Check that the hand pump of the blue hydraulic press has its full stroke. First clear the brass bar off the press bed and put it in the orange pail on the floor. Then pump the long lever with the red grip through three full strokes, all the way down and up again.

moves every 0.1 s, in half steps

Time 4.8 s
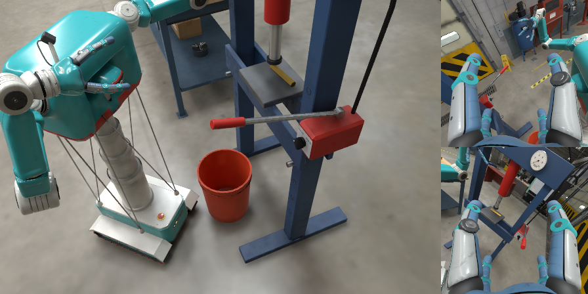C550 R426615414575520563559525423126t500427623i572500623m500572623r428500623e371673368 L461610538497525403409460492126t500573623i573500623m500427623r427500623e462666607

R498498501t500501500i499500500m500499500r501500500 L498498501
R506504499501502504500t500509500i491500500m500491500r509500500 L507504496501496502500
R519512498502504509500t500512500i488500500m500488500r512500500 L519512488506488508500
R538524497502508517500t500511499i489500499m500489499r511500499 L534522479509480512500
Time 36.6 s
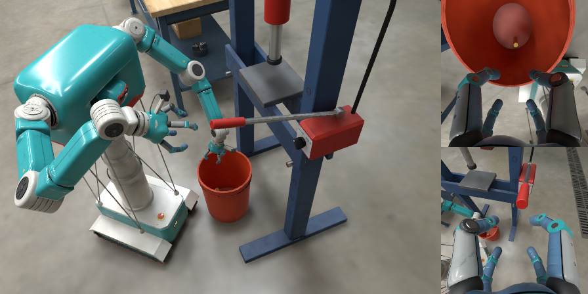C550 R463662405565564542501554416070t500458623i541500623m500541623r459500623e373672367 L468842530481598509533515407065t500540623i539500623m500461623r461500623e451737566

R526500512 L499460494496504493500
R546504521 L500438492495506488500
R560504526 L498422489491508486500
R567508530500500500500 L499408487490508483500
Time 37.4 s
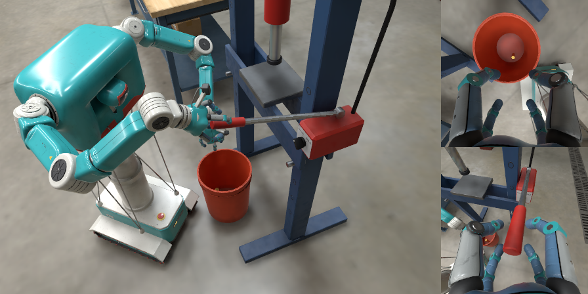C550 R487667414564565542501554416052t500468623i533500623m500533623r467500623e392671380 L468811525502600498524498403065t500540623i539500623m500461623r461500623e462719587

R528506513t500516495i476500491m500476491r524500491 L497456493496504493500
R513502507t500505499i493500498m500493498r507500498 L499478498
Rt500513495i482500493m500482493r518500493
Rt500494502i510500504m500510504r492500503
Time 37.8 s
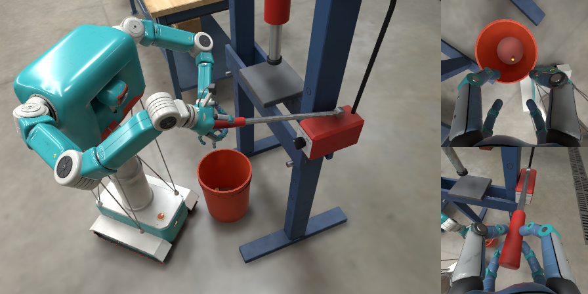C550 R491668416564565542500554416026t500480620i519500619m500519619r479500620e395671382 L468806524505600496522495403065t500540623i539500623m500461623r461500623e462716588

Rt500498503i508500504m500508504r493500503
Rt500504503 L498496500
Rt500510496i483500493m500483493r517500493
Rt500523486i463500478m500462477r538500478
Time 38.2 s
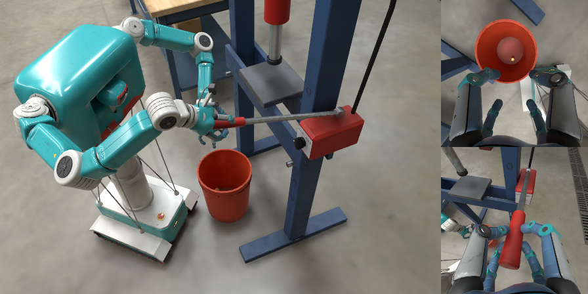C550 R491668416564564542501554416024t500482621i519500621m500519621r479500621e395671382 L468806524505600496522495403065t500540623i539500623m500461623r461500623e462716588

Rt500498501i498500501m500497501r502500501
Rt500505499i492500497m500493497r508500497
Rt500518491i475500485m500475485r526500484
Rt500529479i462500468m500462468r539500467
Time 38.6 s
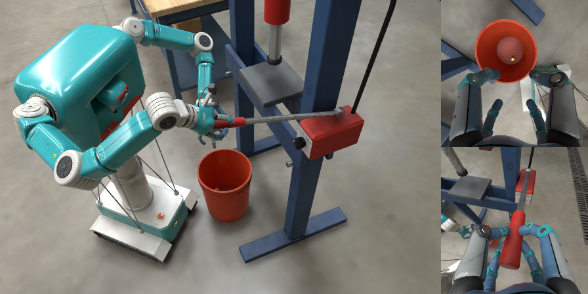C550 R491668416564564542501554416022t500483621i519500621m500518621r480500621e395671382 L468806524505600496522495403065t500540623i539500623m500461623r461500623e462716588

R498500501t500529478i462500467m500462467r539500466
R490522498502500499500
R482550496505500497500t500528479m500463468r538500467
R479576493505498497500
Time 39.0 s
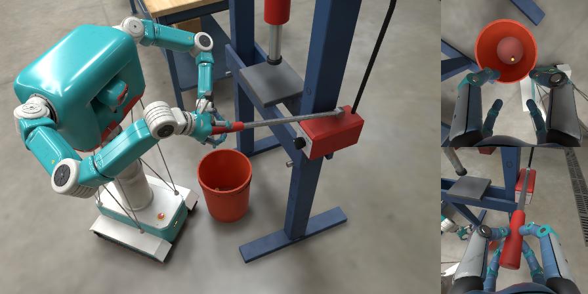C550 R489675415567561543503556417021t500484621i519500621m500518621r480500621e392676379 L468806524505600496522495403065t500540623i539500623m500461623r461500623e462716588

R479590493505498495500t500527479i462500468
R481602495507500496500
R484610496507500497500
R490612498507498497500t500526480i462500469r539500465
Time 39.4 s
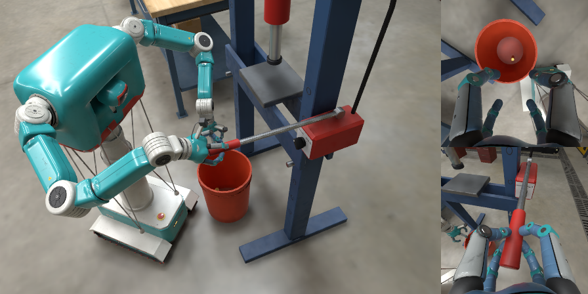C550 R486695414572553545507559420021t500485620i519500620m500519622r479500622e383691374 L468806524505600496522495403065t500540623i539500623m500461623r461500623e462716588

R494612501507496497500t500526481i462500470m500462466r540500464
R500616502505496497500
R505614505504498499500t500524483i463500471m500461465r541500462
R508612508504498499500
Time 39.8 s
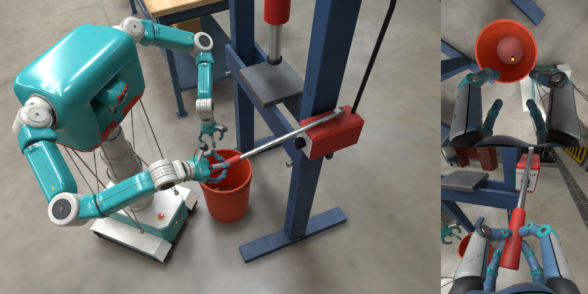C550 R487716414576545548512563423020t500486619i518500619m500519622r478500623e377707375 L467806524505600496522495403065t500540623i539500623m500461623r461500623e462716588

R512606509504498499500
R512590509501496502500t500522485i464500473m500460463
R510570509501496504500
R506550508t500521486i465501475m500460462r542501460
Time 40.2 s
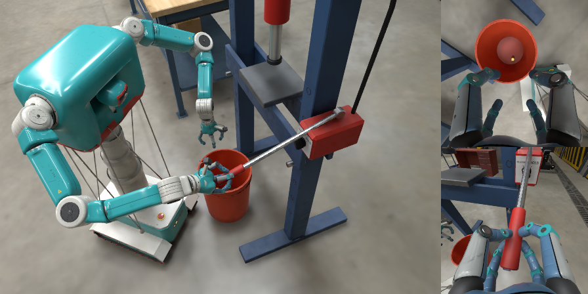C550 R490730415578539549515564425019t500487618i518500618m500520622r477500624e376717380 L467806524505600496522495403065t500540623i539500623m500461623r461500623e462716588

R503534507
hold
Rt500520487i465501476m499459461r543501459
Ri465501477m499459461r543501459
Ri465502477m499459461r543501458
Ri465502477m499459461r543501458
Rt500520488i465502478m499459461r543502458
Ri466502478m499459461r543502458 L502500500
R499520504498496510500i466502478m499459461r543502457
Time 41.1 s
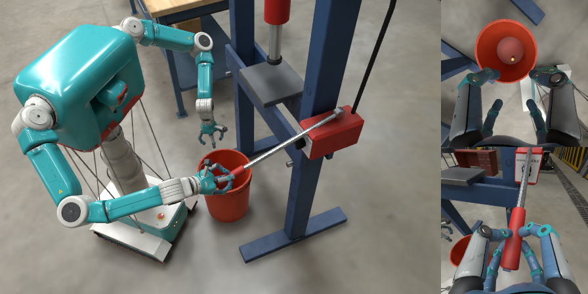C550 R490731415578538549515564425020t500487619i518500618m500520622r478500624e377718381 L468806524505600496522495403065t500540623i539500623m500461623r461500623e462716588

Ri466502478m499459461r543502457
Ri466503478m498459460r543502457
Ri466503478m498459460r543502456
Rt499519488i466503479m498459460r543502456
Ri466503479m498459460r543502456
R501522506t499519489i466503479m498459460r543502456
R497512503t499519489i466503480m498459460r543502456
R491490502495498513500i467503480m498459459r543502455
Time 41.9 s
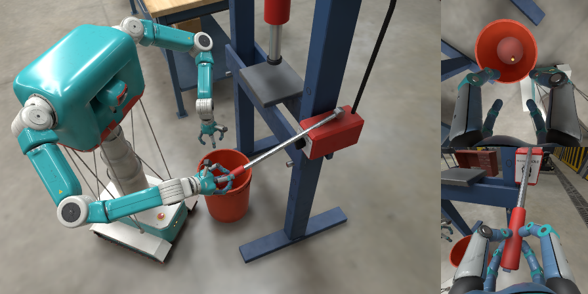C550 R490731415578538549516565425020t500487619i518500618m500520622r478500624e376718381 L468806524505600496522495403065t500540623i539500623m500461623r461500623e462716588

R486460499492498517500t499518489i467504480m498459460r543502455
R482434498491496519500t499518489i467504480m498459459r543502454
R482418498491496519500t499518490i467504480m498459459r543502455 L500498500
R486408499491498519500t499518490i467504480m498459458r542503455
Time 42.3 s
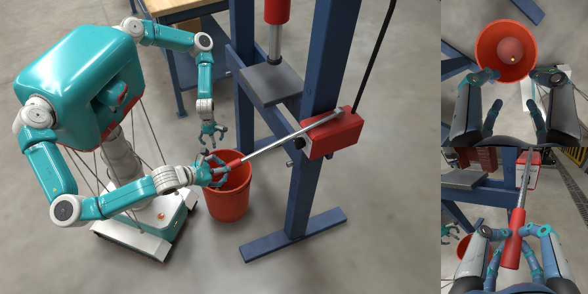C550 R487716414576545548512563423020t500486619i518500619m500519622r478500623e377708375 L468806524505600496522495403065t500540623i539500623m500461623r461500623e462716588

R490402500490498518500t499518489i467504479m498459457r542503454
R496400501490496518500t499519489i467504479m498459457r542503454
R501398504490496516500t499519489i467504479m498459458r542503455
R505396505490496514500t499519489i468504478m498460459r542503455
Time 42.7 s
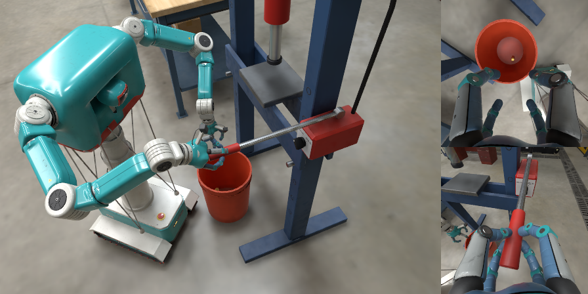C550 R486694414571554545505560420020t500486620i517500620m500519622r478500622e382692373 L468806524505600496522495403065t500540623i539500623m500461623r461500623e462716588

R511398507489496514500t499519489i468504478m498460460r542503455
R515402508489496514500t499518489i468504478m498461461r541503456
R517414508491496510500i469504479m498461462r541503457
R515432508492496506500t499518489i469504478m497461462r541503457
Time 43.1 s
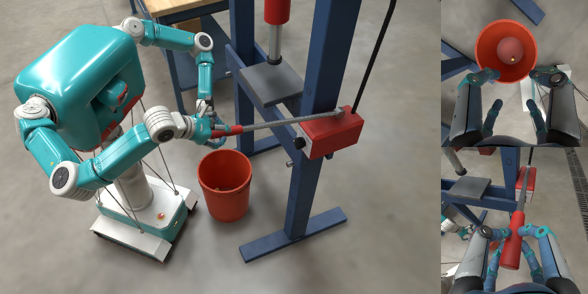C550 R489674415566562543501557418020t500486620i516500621m500519621r479500622e392675379 L468806524505600496522495403065t500540623i539500623m500461623r461500623e462716588

R509454506493496504500t499518490i470504479m497461463r541503458
R505472503t499518489i469504478m497461462r541503457
R496500501498498500500t499518489i469505478m497461462r541503457
R488530497500498498500t499518490i470505479m497461463r541503458
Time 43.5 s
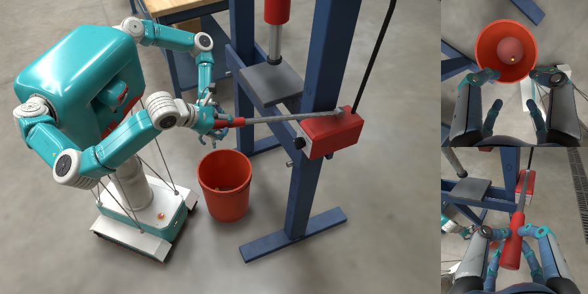C550 R491668416565564542500555417020t500486620i516500621m500519621r479500621e394670382 L468806524505600496522495403065t500540623i539500623m500461623r461500623e462716588

R481558493501496494500t499518490i470505479m497461463r541503458e479558476
R477580493502496492500t499517490i470505479m497461463r541503458e466574469
R479598493504498493500t499517490i470505479m497461463r541503458
R481608495504498493500t499516491i471505481m497461464r541503459
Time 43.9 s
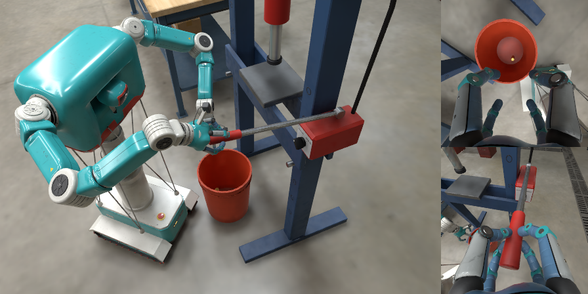C550 R487683415569558544503558418020t500486620i516500621m500519621r478500622e387684376 L468806524505600496522495403065t500540623i539500623m500461623r461500623e463716588

R486612497504496493500t499515491i472505481m497461464r541503459
R490616500505496495500t499515491i471505481m497461463r541503458
R496618501505498497500t499516491i471505482m497460462r541503458
R501620504505498497500t499516491i469505481m497459459r542503456
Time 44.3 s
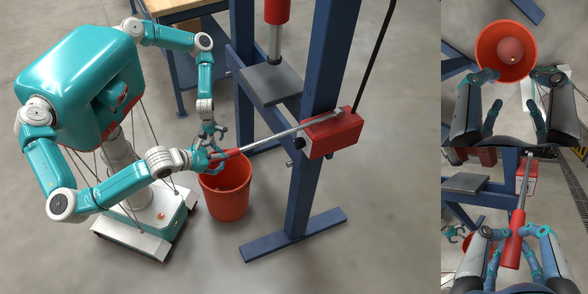C550 R486702414573550546509561421020t500486620i517500620m500520621r478500622e379701374 L468806524505600496522495403065t500540623i539500623m500461623r461500623e463716588

R507618506505496497500t499516491i469505481m497459459r542503455
R512616509504496499500t499516491i469506481m497459460r542503455
R514602510503498503500t499515491i469506482m497459459r542503455
R514584510501498504500t499515492i470506483m497459459r543503455
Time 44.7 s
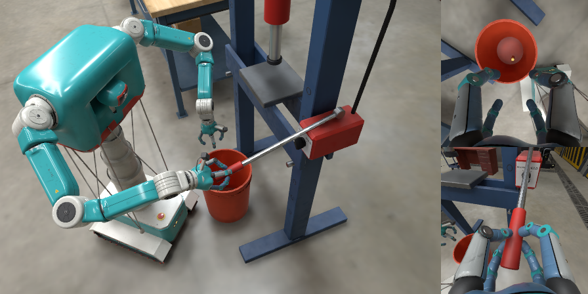C550 R488723415577541549514563424020t500487620i518500619m500520622r478500622e376715378 L468806524505600496522495403065t500540623i539500623m500461623r461500623e463716588

R510562509501498506500t499514492i470506483m497459458r543503455
R507542506t499514493i470506484m497459458r543503455
Rt499514493i470507485m497459458r543503455
R501524504497496512500t500523481i464500472m500460465r542500464
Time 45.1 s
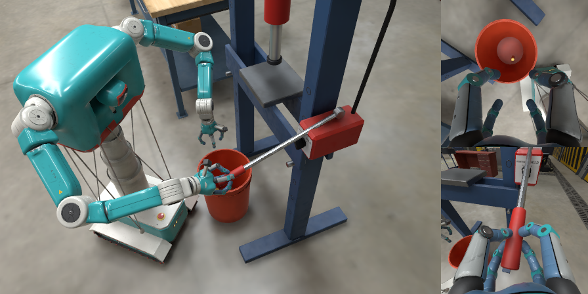C550 R490731415579537549516564425020t500487620i518500618m500520622r477500622e376719381 L467806524506600496522495403065t500540623i539500623m500461623r461500623e462716588

R499512504497496514500
R494490501496496516500
R486458499494498517500
R480430497492498517500t500522484i464500473
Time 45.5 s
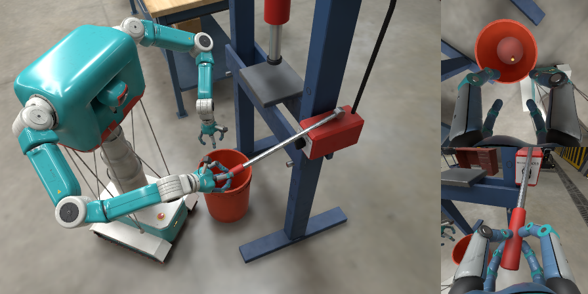C550 R489726415577541549514564424019t500488618i517500618m500520622r477500623e376715378 L468806524505600496522495403065t500540623i539500623m500461623r461500623e463716588

R480416497491498519500
R484406498491496519500
R488400499490496516500
R494396501490498514500
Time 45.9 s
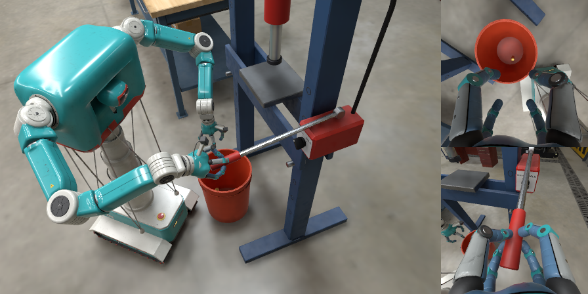C550 R486705414573551547508561421019t500488618i517500619m500520622r478500623e379700373 L468806524505600496522495403065t500540623i539500623m500461623r461500623e463716588

R500396502492498515500
R505396503493498513500
R511396507491496512500i465500470r542500465
R515400508491496510500
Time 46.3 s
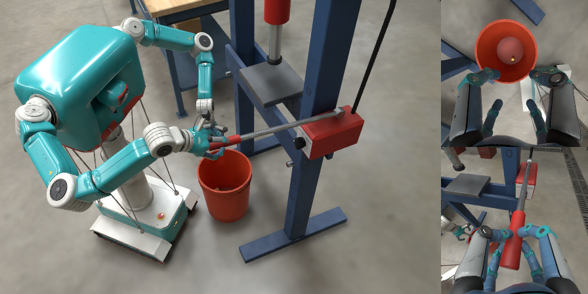C550 R487683415568559544503558418019t500488618i516500619m500520622r478500622e387683376 L468806524505600496522495403065t500540623i539500623m500461623r461500623e463716588

R515412508494498509500
R513432507494498507500
R509452504
R505472503498498501500
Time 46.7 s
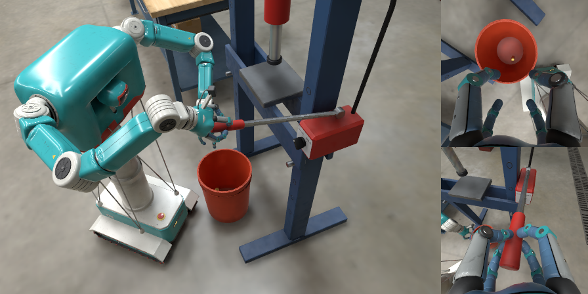C550 R490669416564564542500555416019t500489618i514500619m500520622r478500622e394671382 L468806524505600496522495403065t500540623i539500623m500461623r461500623e463716588

R496500499498498500500
R488528497501498496500
R481556493504498493500
R477580493504498493500
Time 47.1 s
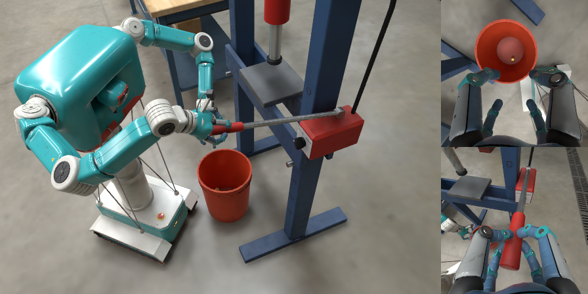C550 R489674416566562543501556417018t500489618i514500619m500520622r478500622e391675379 L468806524505600496522495403065t500540623i539500623m500461623r461500623e463716588

R479596493504498491500t500520485m499459465e461584472
R481604493506498491500
R486610497508498494500
R490614498506498493500m499459464r542500464
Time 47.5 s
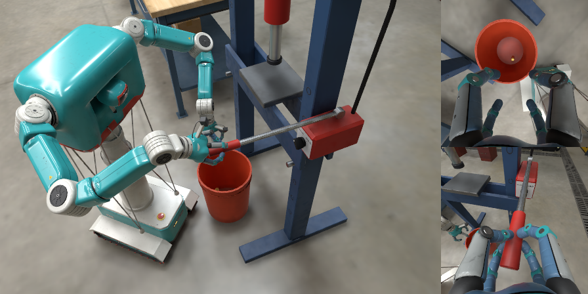C550 R486694414571554545506559420018t500490618i514500618m500521622r477500623e383693374 L468806524505600496522495403065t500540623i539500623m500461623r461500623e462716588

R496616501506498493500t500519486i467501472m499458463r543501463
R501618502507498496500m499458463r543501463
R507614506507498497500t500518487i467501473m499458463r543501462
R511612507507498497500i467501474m498458462r543501462
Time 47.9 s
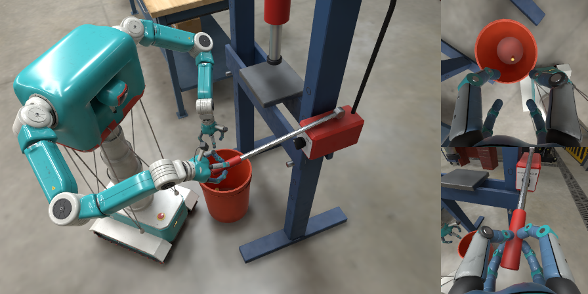C550 R487714414575546547511562422018t500490617i515500617m500521623r477500623e377708376 L468806524505600496522495403065t500540623i539500623m500461623r461500623e462716588

R512600509506498499500i467501475m498458462r543501462
R512582509504498501500t499517488i467501475m498458462r543501461
R509560506i468501476m498458463r544501461
R503540505501498506500t499517489i468501476m498458463r543501462
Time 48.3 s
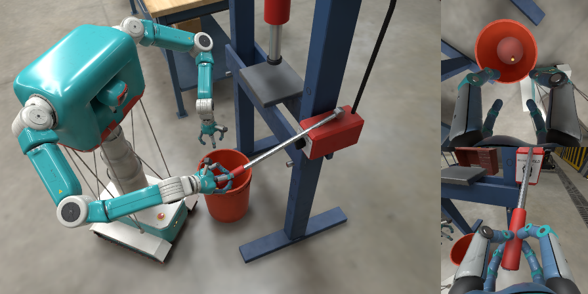C550 R490730416578540549515564424018t500490617i515500616m500522623r476500624e377718381 L468806524505600496522495403065t500540623i539500623m500461623r461500623e462716588

R501530504t500519486i468500477
hold
hold
R496508501497498514500
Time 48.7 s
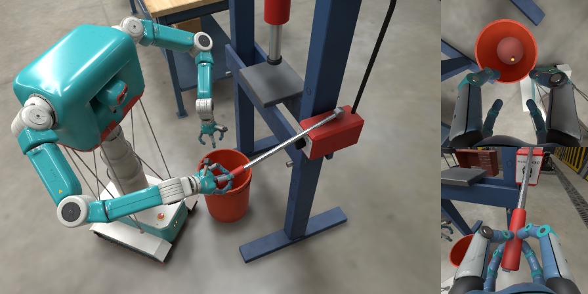C550 R490730416578538549516564425018t500490617i515500616m500522623r476500624e377718381 L467806524506600496522495403065t500540623i539500623m500461623r461500623e462716588

R490482500496498516500
R482446496494498515500
R479422495492498517500
R482410496492498517500
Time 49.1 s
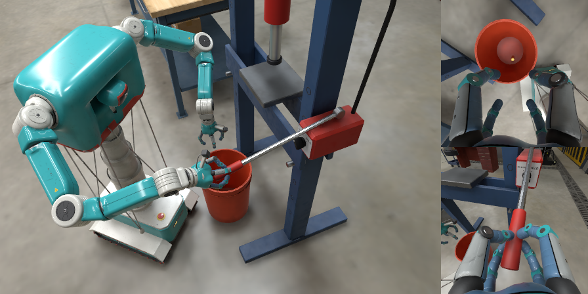C550 R487719415575545548512562423018t500490617i514500617m500522623r477500623e377710376 L468806524505600496522495403065t500540623i539500623m500461623r461500623e462716588

R486404497494498517500
R490398498492498517500i468500475m500458464r543500463
R496394501492498515500
R501394502492498515500
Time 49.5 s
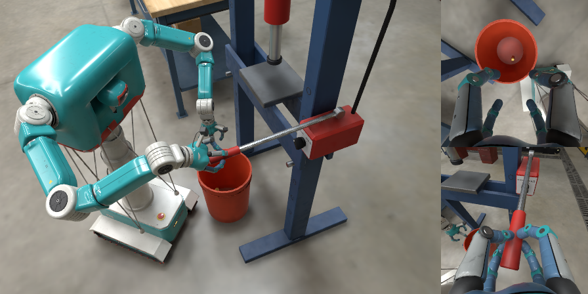C550 R486700414571553546507560420018t500490617i514500618m500521623r477500623e382694373 L468806524505600496522495403065t500540623i539500623m500461623r461500623e462716588

R507394504493498513500
R513398505491498510500i468500473r542500464
R515406508491498510500
R515422508494498507500
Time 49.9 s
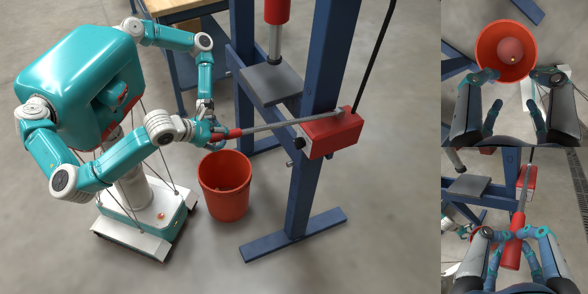C550 R489676415566562543501556417018t500491617i513500618m500522623r477500623e391677378 L468806524505600496522495403065t500540623i539500623m500461623r461500623e462716588

R513440505497498505500
R507464504
R504480501
R500492500498498500500
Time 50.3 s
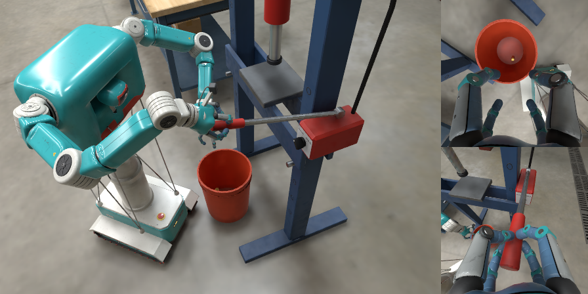C550 R491668416564565542500555416017t500491617i512500618m500522623r477500623e395670382 L468806524505600496522495403065t500540623i539500623m500461623r461500623e462716588

hold
hold
hold
Rt500510493i482500488m500474485r525500486
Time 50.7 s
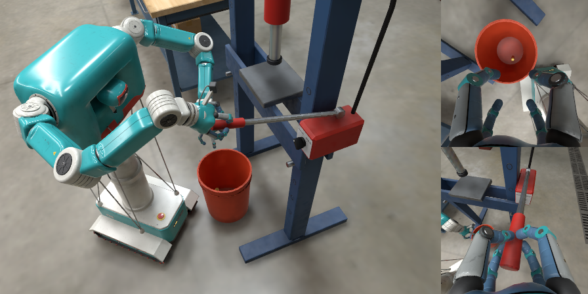C550 R491667416564565542500554416017t500491617i512500618m500522623r477500623e395669383 L468806524505600496522495403065t500540623i539500623m500461623r461500623e462716588

Rt500501500i499500500m500499500r501500500
Rt500499500i501500500m500501500r499500500
Rt500497500i503500500m500502500r498500500
Rt500497500i505500501m500502500r498500500
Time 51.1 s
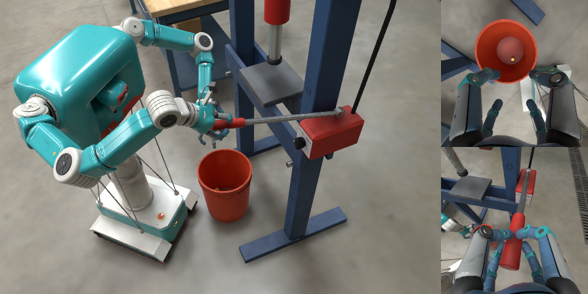C550 R491667416564565542500554416023t500488618i513500618m500524623r474500623e395669383 L468806524505600496522495403065t500540623i539500623m500461623r461500623e462716588

Rt500489502i511500503m500507500r493500500
Rt500475504i521500504m500515500r484500499
R498498501t500468503i522500504m500515500r486500500
Rt500481503i517500503m500511500
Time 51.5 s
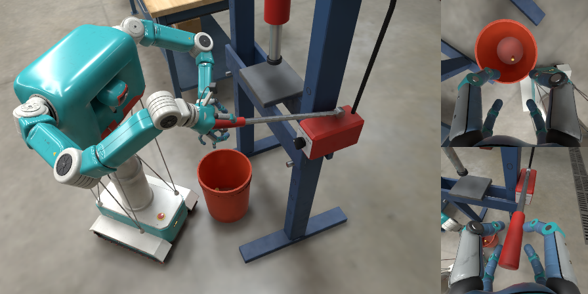C550 R491668416563565542500554416058t500464622i531500622m500536623r462500623e395670383 L468806524505600496522495403065t500540623i539500623m500461623r461500623e462716588

Rt500494501i510500501r496500500
hold
Ri503500500
R490494498t500493500i510500500m500509500r491500500
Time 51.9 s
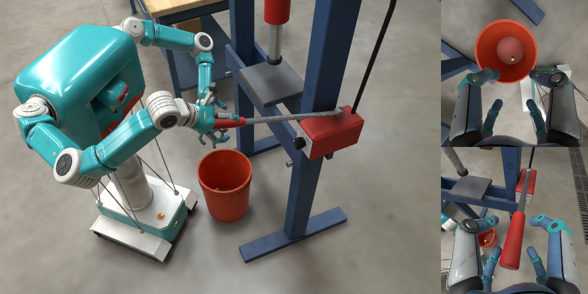C550 R491667416564565542501554416070t500458623i540500623m500541623r459500623e395670383 L468806524505600496522495403065t500540623i539500623m500461623r461500623e462716588

R479490493t500484500i518500500m500517500r483500500
R462486487t500477500i524500500m500524500r476500500
R443480480t500479501i524500500m500524500r476500500
R428476473t500487500m500516499r484500499
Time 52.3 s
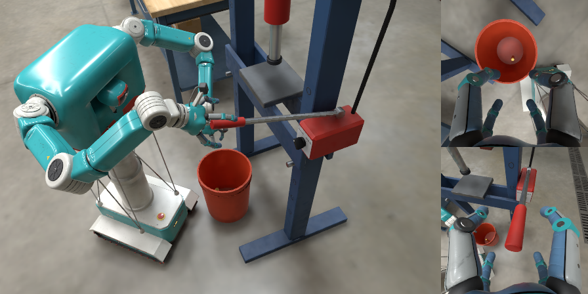C550 R483665413564565542501554416117t500435624i565500624m500565624r435500624e390670378 L468806524505600496522495403065t500540623i539500623m500461623r461500623e462716588

R421472469t500492499
R421472471
R426472474
R442476478m500501500
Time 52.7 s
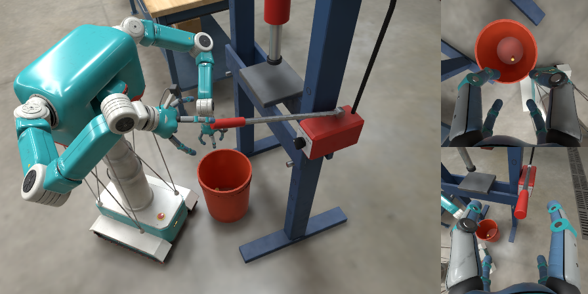C550 R467660407564565542501554416126t500427623i573500623m500572623r428500623e377669369 L468806524505600496522495403065t500540623i539500623m500461623r461500623e462716588

R459482484
R475490492
hold
hold
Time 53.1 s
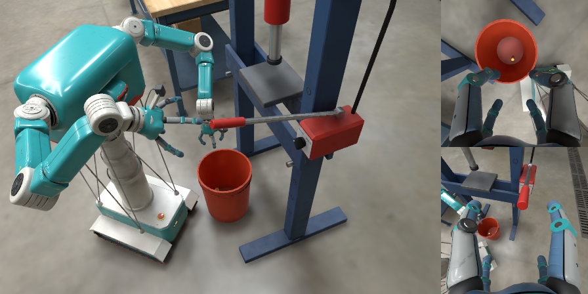C550 R461658405564565542501554416126t500427623i573500623m500573623r428500623e372669367 L468806524505600496522495403065t500540623i539500623m500461623r461500623e462716588

hold
hold
hold
R498496500
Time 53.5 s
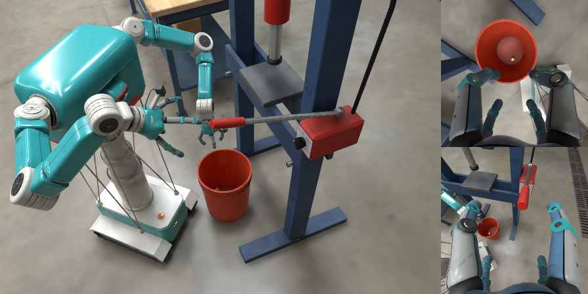C550 R461658405564565542501554416126t500427623i573500623m500573623r428500623e373669367 L468806524505600496522495403065t500540623i539500623m500461623r461500623e462716588

hold
hold
hold
hold
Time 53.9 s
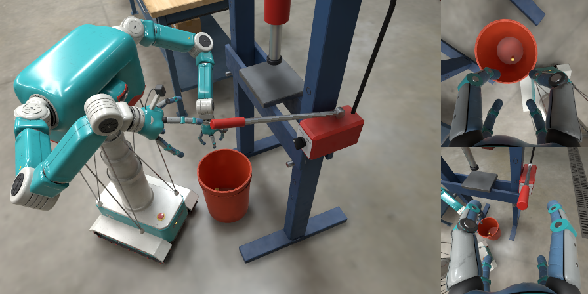C550 R461658405564565542501554416126t500427623i573500623m500573623r428500623e373669367 L468806524505600496522495403065t500540623i539500623m500461623r461500623e462716588

hold
hold
hold
hold
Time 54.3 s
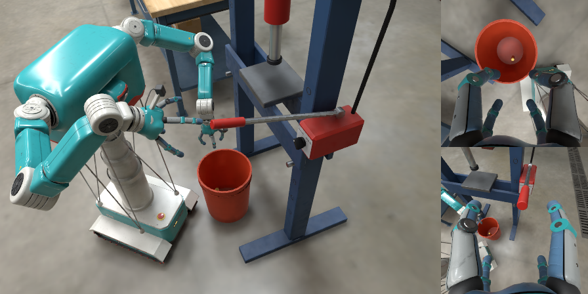C550 R461658405564565542501554416126t500427623i573500623m500573623r428500623e373668367 L468806524505600496522495403065t500540623i539500623m500461623r461500623e462716588

hold
hold
hold
hold
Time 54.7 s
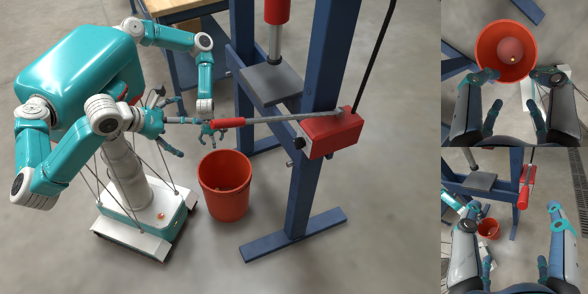C550 R461658405564565542501554416126t500427623i573500623m500573623r428500623e373668367 L468806524505600496522495403065t500540623i539500623m500461623r461500623e462716588

done
